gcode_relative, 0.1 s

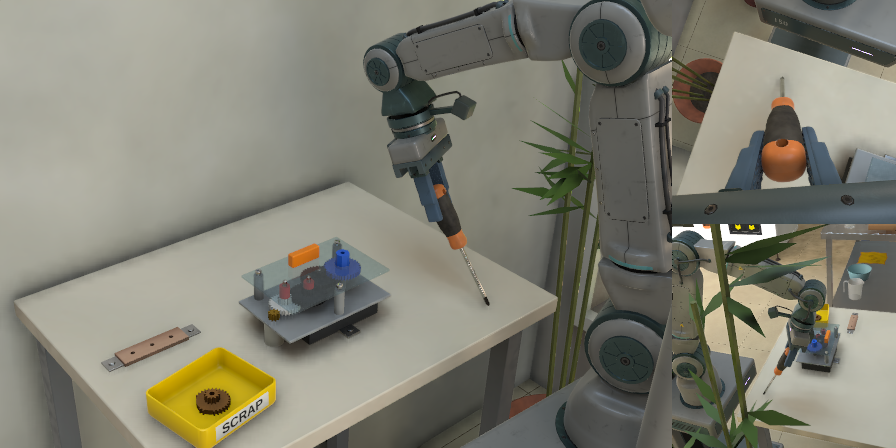R 399 34 994, -35 -15 -93, -43 90 1, 32. Camera -422 875 1617, 68 -54 -49, -61 -79 2

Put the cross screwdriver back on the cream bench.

G91 G1 X8.4 Y3.8 Z-7.8 A1.1 B-2.0 C-0.1 S26.5
